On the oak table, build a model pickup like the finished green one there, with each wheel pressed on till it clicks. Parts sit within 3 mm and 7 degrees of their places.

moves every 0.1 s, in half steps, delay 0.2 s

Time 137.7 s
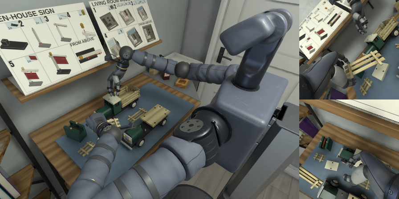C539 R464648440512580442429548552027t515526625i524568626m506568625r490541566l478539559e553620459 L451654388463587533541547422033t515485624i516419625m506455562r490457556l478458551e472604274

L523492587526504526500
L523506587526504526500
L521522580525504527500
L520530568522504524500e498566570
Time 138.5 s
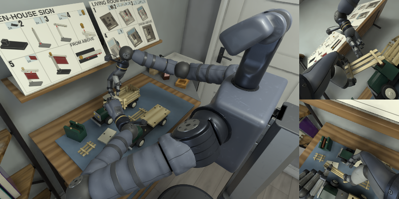C539 R464648440512580442429548552027t515526625i524568626m506568625r490541566l478539559e553620459 L459654421440553560514581443033t515485624i516419625m506455562r490457556l478458551e464628302

hold
hold
R502504496500502500500
R505508492501504497500
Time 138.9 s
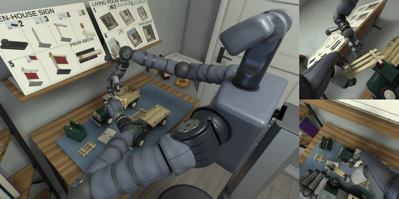C539 R464648440512580442429548552027t515526625i524568626m506568625r490541566l478539559e553620459 L459655422440552561513582443033t516485624i516419625m506455562r490457556l478458551e465630304

R506516487502504496500
R505522482502504496500
R507524481
R505522482t500504500i500496500m500496500
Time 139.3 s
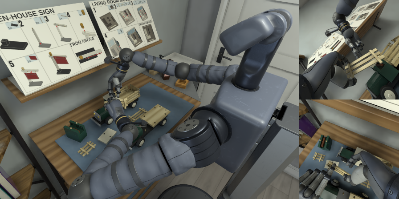C539 R465651438512581442432549555027t515526625i524568626m506568625r490541566l478539559e554622459 L459655422440552561513581443033t517485624i516419625m506455562r490457556l478458551e465630304

R502516489t501507498i500496499m500497499
R501508494t500503500i500497500m500497500
R501504497t500507498i500496499m500498499
Rt501513496i499493498m500494498r500500497l501501498
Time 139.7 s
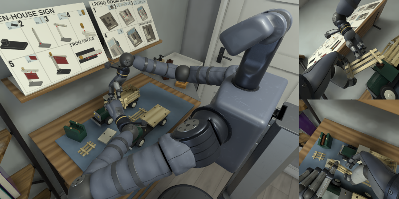C539 R465654435512581442432549555020t515530624i524564625m506565625r490541566l478539559e554624458 L459655422440552561513581443033t517485624i516419625m506455562r490457556l478458551e465630304

Rt500498500i500501500m500500501r500500501l501500500
Rt500498502i500498501m500498501l500500501
Rt499496503m500498502
Ri500496500m500495500 Lt500478496
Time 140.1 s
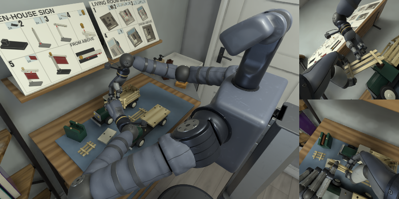C539 R465655435512581442432549555011t516536622i523561625m506562624r490541565l479539559e555625458 L459655422440552561513581443033t517485624i516419625m506455562r490457556l478458551e465630304

Rt500505500i500494500m500495500
Rt500506500i500494500m500494500
Ri500495500m500495500
Rt500505500i500494500m500495500
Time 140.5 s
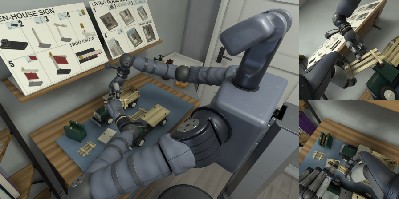C539 R465655435512581442432549555007t515535625i524557626m506558625r490541567l478539560e555624458 L459655422440552561513581443033t516485624i516419625m506455562r490457556l478458551e465630304

Rt500505498i499497499m500498499r500500499
Rt501515494i498492496m499494496r500500497l501500498
Rt503524490i497488494m499490494l501500497
Rt503526488i497487493m499489494r500500497
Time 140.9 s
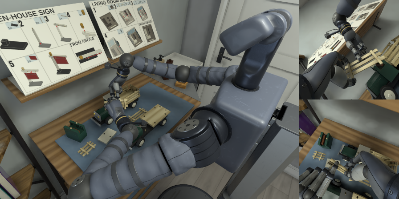C539 R465655435512581442432549555002t515537625i524554627m507554626r490541566l478539560e555624458 L459655422440552561513581443033t515485624i516419625m506455562r490457556l478458551e465630304

Rt503526489r500500497l501500497
hold
Rr500500497l500500498
Ri497486494r499500497l500500498
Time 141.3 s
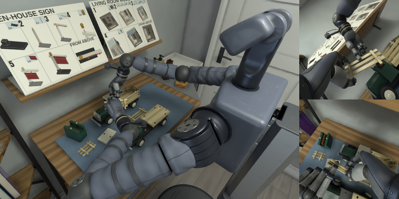C539 R465655435512581442432549555000t515539624i524554626m507554625r491541562l479539556e555625458 L459655422440552561513581443033t515485624i516419625m506455562r490457556l478458551e465630304

Lt502484498i501516498
Rr500501497l500501498 Lt500494500i500506500
Lt500501500i500499500
Lt500502500i500498500
Rr499501498l500501498 Lt500503500i500497500
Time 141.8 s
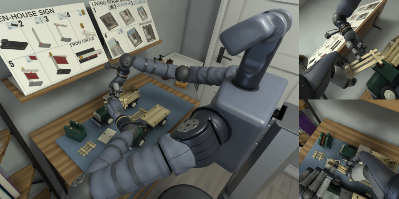C539 R465655435512581442432549555000t515539624i524554626m507554625r490540559l479539554e555624458 L459655422440552561513581443034t515486625i516419626m506455562r490457556l478458551e465630304

Lt500504500i500497500
Lt500508500i500492500m500501505r500500503l501502502
Lm500501506r500501504l500501503
Li500497500r500502507l501502506
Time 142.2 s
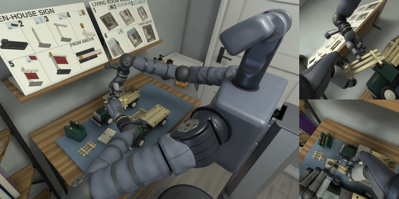C539 R465655435512581442432549555000t515540624i524554626m507554625r490542557l478541552e555624458 L459655422440552561513581443039t515489625i515415626m506455562r490457556l478458551e465630304

Li500501500m500500506r500501504
Lm500500505r500499504l500500503
Lm500501505r500500502l500500502
Lr500500502l500500502
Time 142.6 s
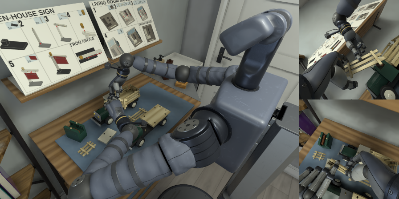C539 R465655435512581442432549555000t515540624i524554626m507554625r490542556l478541551e555624458 L459655422440552561513581443047t515495625i515410626m506456569r490459562l479461557e465630304

hold
Lm500500501r500501501
Lr500501501
L502496496
L506492491r500500501
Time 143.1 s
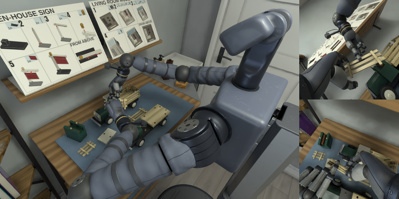C539 R465655435512581442432549555000t515540624i524554626m507554625r490542556l478541551e555624458 L459655422440552561513581443047t515496625i515410626m506457574r490459565l479461559e465630304

L515486483r500500501
R503498501503502501500 L518480476
R513496501506500501500t504525489r500501499l500501500 L506470472495496496500
R527496504510498501500 L487464468490492492500
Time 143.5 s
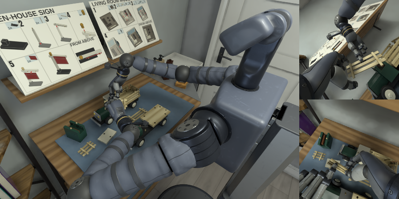C539 R465655435512581442432549555000t515540624i524554626m507554625r490542556l478541551e555624458 L461653419440552561513581443047t515496625i515410626m506457574r490460566l479461559e465629302

R547494510518498502500 L462464463486490485500
R565494515525498505500e550506544 L443466456483486480500e494438458
R579498516529496505500 L441472443481484479500e501434450
R587502517534496504500 L448480431483484478500e511440440
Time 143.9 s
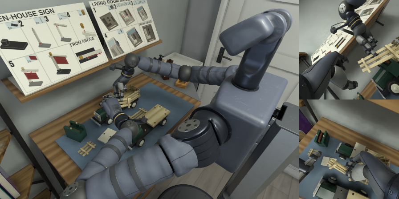C539 R473654437510587451431541559000t515540624i524554626m507554625r490543556l478542551e559626462 L456646411441561552523575438047t515496625i515411626m506457574r490460566l479461559e464623296

R587508517535496506500 L455488422483486478500
R586514516534496504500 L461492418483486478500
R586522516534496504500 L466496415485484476500
R582528516534496504500 L471500414484484475500
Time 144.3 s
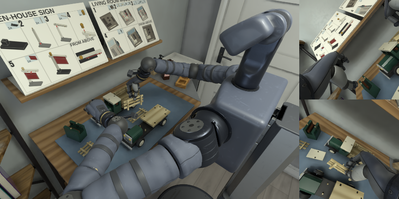C539 R491656442507597475428522566000t515540624i524554626m507554625r490543556l478542551e573628472 L445643395447576537542561433047t515496625i515411626m506457574r490460566l479461559e467609283

R571532514529496505500 L476502415485486476500
R557536511524496504500 L480506413486486475500
R536536508516498502500 L481510412488484474500
R518534502508500502500 L486514412488484474500
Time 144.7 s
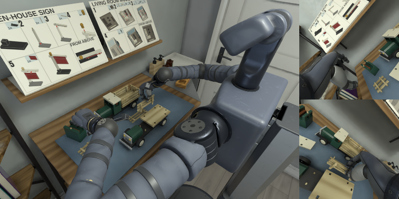C539 R507662446503600498426503567000t515540624i524554626m507554625r490543556l478542551e586630478 L440644376459588523559545433047t515496625i515411626m506457574r490460566l479461559e475600269

R506526501503500501500 L491520413488486474500
R500518500 L497524414488486474500
R498508501 L502528415488486474500
R500502500 L507530419490486473500e544482469
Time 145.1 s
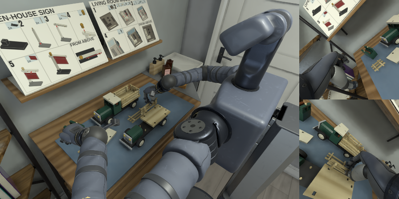C539 R511669447502600504425499567000t515540624i524554626m507554625r490543556l478542551e592633478 L438647356475596511573526437047t515496625i515411626m506457574r490460566l479461559e486594259

L512534426491486475500
L515534435492488477500
L515528452494490483500
L509516473496494491500
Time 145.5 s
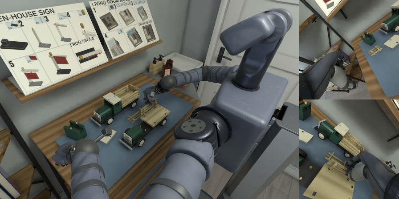C539 R511669447502600504425499567000t515540624i524554626m507554625r490543556l478542551e592634478 L441654339493600502582507444047t515496625i515411626m506457574r490460566l479461559e496589253

L505508490
L503502498499500498500
hold
Rt505525489i496485494
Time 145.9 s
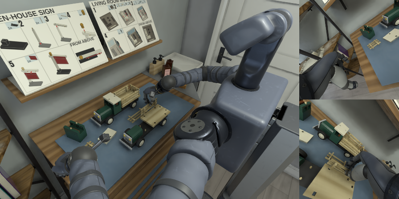C539 R511669447502600504425499567000t515540624i524554626m507554625r490543556l478542551e592634478 L443658333499600500585501447047t515496625i515411626m506457574r490460566l479461559e499587251

hold
R500504500500498500500
R500508500
R501510502
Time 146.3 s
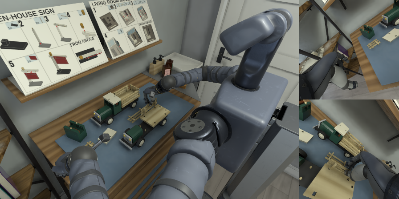C539 R511669447502600504425499566000t516539624i526553626m507554625r490543556l478542551e592634478 L443658333500600500585500447047t515496625i515411626m506457574r490460566l479461559e499587251

R501508502499500498500 L500500500
R500508500
R500508500
R500510500
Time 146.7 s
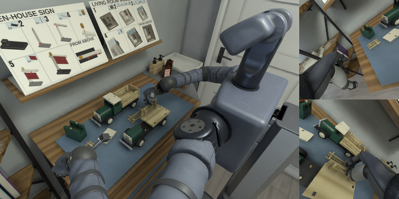C539 R511671447503600504425500566000t516539624i526553626m507554625r490543556l478542551e593634478 L443658333500600500585500447047t515496625i515411626m506457574r490460566l479461559e499587251

R502512499
R501514497i494485493
R501514497
R499498498
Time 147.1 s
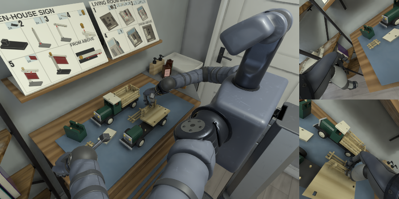C539 R511672448502600504425499566000t515539624i526553626m507554625r490543556l478542551e593635477 L443658333500600500585500447047t515496625i515411626m506457574r490460566l479461559e499587251

R501496497
hold
hold
Ri500486493
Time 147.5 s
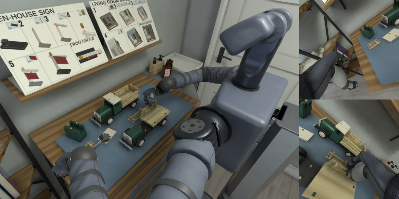C539 R511672447503600503425500566000t514540624i521553626m507554625r490543556l478542551e593635477 L443658333500600500585500447047t515496625i515411626m506457574r490460566l479461559e499587251

hold
R499498498
R498494497
R498488497
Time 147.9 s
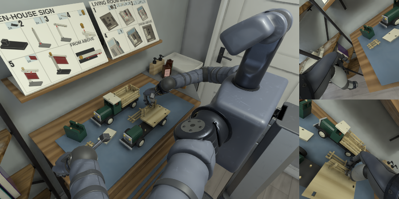C539 R511672448503600504425500566000t515539624i525553625m507554625r490543556l478542551e593635477 L443658333500600500585500447047t515496625i515411626m506457574r490460566l479461559e499587251

R499486498
R500488500
hold
hold
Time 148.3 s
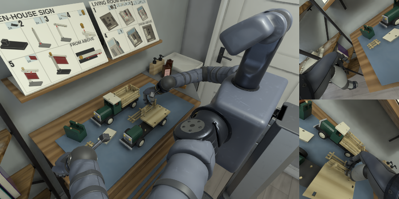C539 R511670447503600503425500566000t516539624i525553625m507554625r490543556l478542551e593634478 L443658333500600500585500447047t515496625i515411626m506457574r490460566l479461559e499587251

hold
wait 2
R502502499504502500500
R501504497509508496500
R499506498509508496500
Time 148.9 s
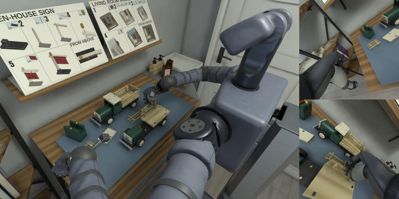C539 R511670447503600504425499566000t516539624i525553625m507554625r490543556l478542551e592634478 L443658333500600500585500447047t515496625i515411626m506457574r490460566l479461559e499587251

R499506498
R500508500
R502508499
R502508499t506525489i495485494m498488494
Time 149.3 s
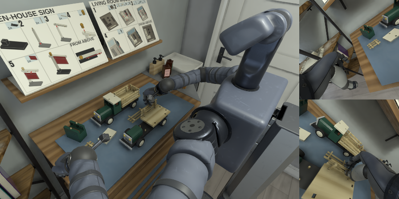C539 R511671447505600509428497569000t516539624i525553625m507554625r490543556l478542551e589635476 L442658333500600500585500447047t515496625i515411626m506457574r490460566l479461559e499587251

R500510500
R500510500
R500508500
R500506500i492485493
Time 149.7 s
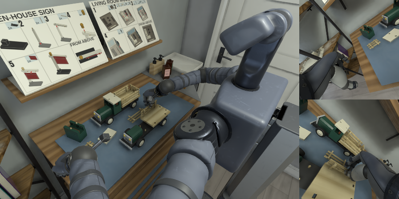C539 R511673447505600509428497569000t517539624i527552625m505554625r490543556l478542551e590636476 L443658333500600500585500447047t515496625i515411626m506457574r490460566l479461559e499587251

hold
hold
Rt504522491i498487495m501489495
Rt502509497i501494498m501496498
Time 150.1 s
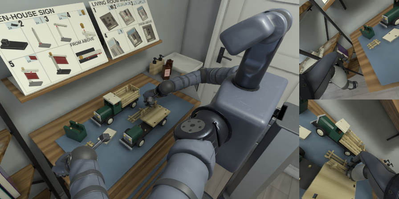C539 R511674447504600509427497569000t516539624i521553626m505554625r490543556l478542551e590636476 L443658333500600500585500447047t515496625i515411626m506457574r490460566l479461559e499587251

Rt500499500i501500500m499500500
Rt500498500i501502500m499502500
Rt500497500i500503500m499503500
Rt500497500i500504500m499504500
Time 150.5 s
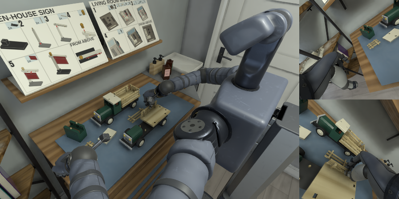C539 R511674447505600509427497569003t516537625i522554626m505555626r490543556l478542551e590636476 L443658333500600500585500447047t515496625i515411626m506457574r490460566l479461559e499587251

Rt500494500i501508500m500507500r500499504l501498502
Rt499496500m501505500l500499503
Ri501504500r500498507l501498506
Rr500499504l500499503
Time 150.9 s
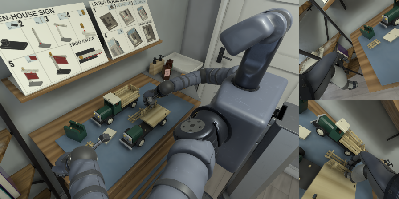C539 R511674447505600509428497569012t516533625i522560626m505561626r490542557l478541552e590636476 L443658333500600500585500447047t515496625i515411626m506457574r490460566l479461559e499587251

hold
Ri501500500r500500502l500500502
Rr500500502
Rr500500502
Rr500500502l501500502
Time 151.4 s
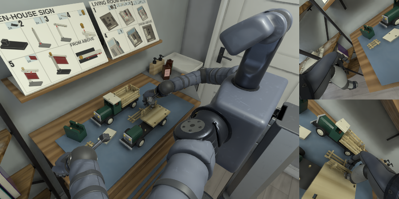C539 R511674447505600509428497569016t515532625i523562626m506562626r490541563l478540557e590636476 L443658333500600500585500447047t515496625i515411626m506457574r490460566l479461559e499587251

Rr500500502 Lt500502500i500498500
R500494500 L504496509
R500488500 L509492521502500499500
R502476499 L515484542503502498500
R506464501500498500500t500498500i500501500m501501500 L524478563505502497500
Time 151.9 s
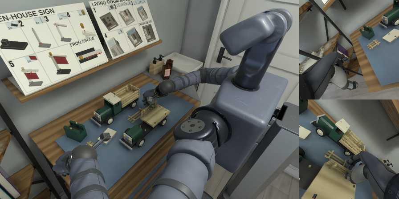C539 R511673447505600509428497569016t515531625i524562626m506562626r490541566l479540559e590636476 L443657335500600500585500447049t515497625i515409626m506457574r490460566l479461559e498587251

R519460511498490501500t500494500i500505500m501506500 L530478580507504496500
R537462524498484501500e554468532 L531482589507504496500
R559470540497476502500 L535486594507504496500
R576482551496468500500 L535488594507502496500
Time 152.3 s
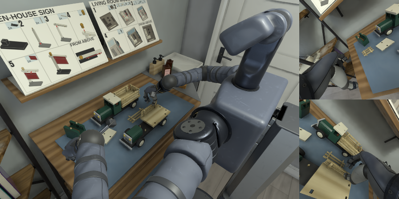C539 R514666448504600508424497565022t515528625i524565626m507565626r490541566l479540559e592633478 L448653349502600504583500445049t515497625i515409626m506457574r490460566l479461559e491591255

R585492557493466500500 L537492595507502496500
R586500556494464502500 L537496595507504496500
R585508557494464502500 L535502594507504496500
R584514556494464499500 L534506593507504496500e446532585
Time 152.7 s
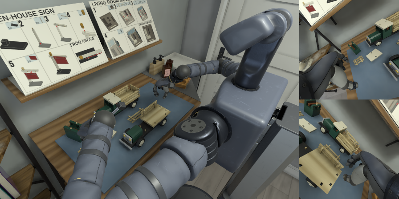C539 R530662459501600506411499546027t515526625i524567626m507568626r490541566l479540559e617625485 L456651370506599509582500443049t515497625i515409626m506457574r490460566l479461559e477598268

R577520553494466499500 L534510593507504496500e452530588
R570522550494470502500 L532514594507502496500e459532591
R554520539496478500500 L534518593508502495500
R533514526498486501500 L533522591507504496500
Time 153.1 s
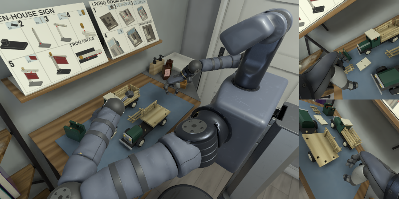C539 R547666471501600502402500521027t515526625i524567626m507568626r490541566l479540559e647612481 L464652391510599514581500441049t515497625i515409626m506457574r490460566l479461559e464606287

R516508511498492501500 L531528589507504496500
L530534588507502496500
L531540585508502495500e498534582
L530546583508504495500
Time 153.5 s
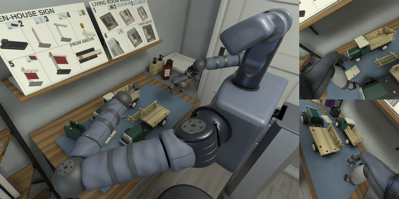C539 R554668476499600500401499512027t515526625i524567626m507568626r490541566l479540559e656605477 L471658411514597518579500439049t515497625i515409626m506457574r490460566l479461559e459614307

L528554577507504496500
L528560573507504496500
L523568566508502495500
L520576556508502495500
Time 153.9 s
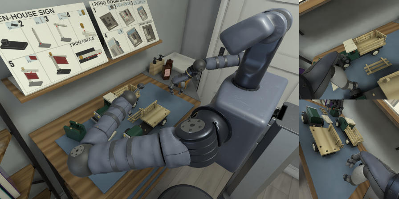C539 R554669475500600500401500512027t515526625i524567626m507568626r490541566l479540559e656605477 L477668429518596522578500437049t515497625i515409626m506457574r490460566l479461559e459622324

L518580546507504496500e522540534
L514576536507504496500
R500500500 L508560523
L503540512503500498500
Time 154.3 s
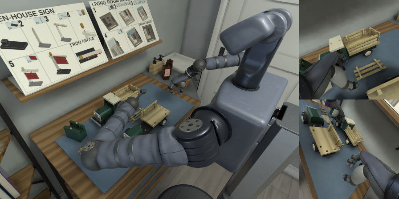C539 R554669475500600500401500512027t515526625i524567626m507568626r490541566l479540559e656605477 L482685441523594527576500435049t515497625i515409626m506457574r490460566l479461559e464632334

L500520504
hold
hold
L501504502
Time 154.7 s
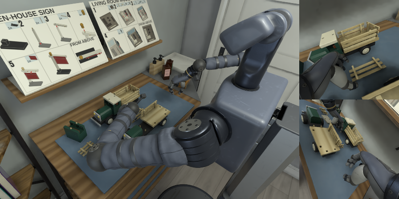C539 R554669476500600500401500512027t515526625i524567626m507568626r490541566l479540559e656605477 L483692444524593528576500435049t515497625i515409626m506457574r490460566l479461559e467637336

L502510503
L504518507
L503524508
L505526508
